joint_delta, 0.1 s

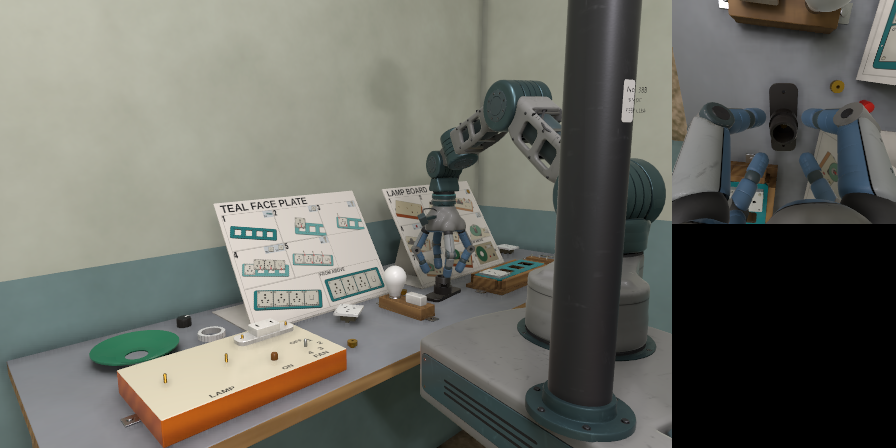R joints 61 -53 47 74 0 59 15, 617 -209 76, 0 0 -100, 92 -39 0, 66, tips 0 -43 158, 42 0 157, 0 42 158, -42 0 157. Torso joints 589. Base. Camera -325 525 374, 90 -41 -15, -42 -91 -2

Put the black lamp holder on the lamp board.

R500500529512501457500501t500500500i500500500m500500500r500500500
